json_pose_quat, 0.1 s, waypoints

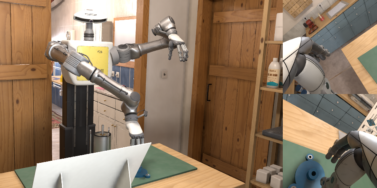R 742 -54 118, -1 0 -100, 96 -28 -1, 43, tips 14 22 134, 25 81 135, 7 80 135, -11 44 71. L 522 340 553, 0 0 -100, -100 0 0, 104, tips 9 10 133, 25 -112 135, 7 -113 135, -11 -113 131. Base. Camera 1878 -829 626, -81 56 -16, 56 83 4
{"right": {"position": [0.742, -0.054, 0.118], "rotation": [0.003, -0.799, -0.601, 0.006], "gripper": 0.043, "thumb": [0.014, 0.022, 0.134], "index": [0.025, 0.081, 0.135], "middle": [0.007, 0.080, 0.135], "ring": [-0.011, 0.044, 0.071]}, "left": {"position": [0.522, 0.340, 0.553], "rotation": [0.000, 0.707, -0.707, -0.001], "gripper": 0.104, "thumb": [0.009, 0.010, 0.133], "index": [0.025, -0.112, 0.135], "middle": [0.007, -0.113, 0.135], "ring": [-0.011, -0.113, 0.131]}, "base": [0.000, 0.000, 0.000]}

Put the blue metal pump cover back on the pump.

{"right": {"position": [0.746, -0.052, 0.091], "rotation": [-0.001, -0.793, -0.609, -0.001], "gripper": 0.045, "thumb": [0.014, 0.019, 0.134], "middle": [0.007, 0.082, 0.135], "ring": [-0.011, 0.044, 0.072]}, "left": {"position": [0.521, 0.341, 0.553]}, "base": [0.000, 0.000, 0.001]}
